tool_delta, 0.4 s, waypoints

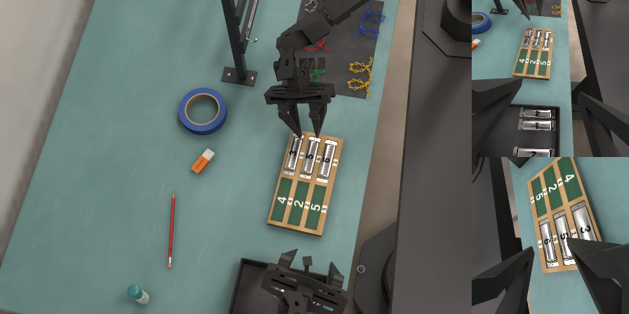R 15 1386 598, 20 76 -62, -89 41 22, 39. L 11 1289 291, 16 71 68, 93 13 -35, 66. Camera 2296, -10 93 36, 99 10 0

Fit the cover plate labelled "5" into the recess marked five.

R491516558501506504501 L500500500500500500500
